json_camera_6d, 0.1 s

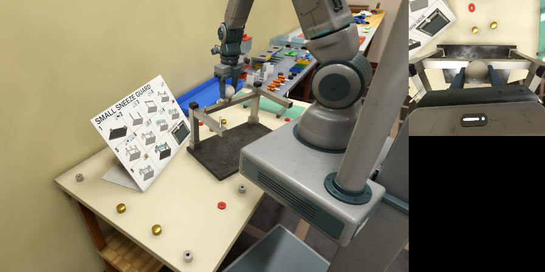R 93 -167 980, 2 82 57, 76 -38 53, 50. Base. Camera 630, -2 -83 -56
{"arm": {"position": [0.093, -0.167, 0.980], "rotation": [-0.651, -0.420, 0.633, 0.759, -0.380, 0.529], "gripper": 0.050}, "base": [0.000, 0.000, 0.000]}

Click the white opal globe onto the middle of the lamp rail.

{"arm": {"position": [0.093, -0.164, 0.982], "rotation": [-0.651, -0.421, 0.631, 0.759, -0.380, 0.529], "gripper": 0.040}, "base": [0.000, 0.000, 0.000]}
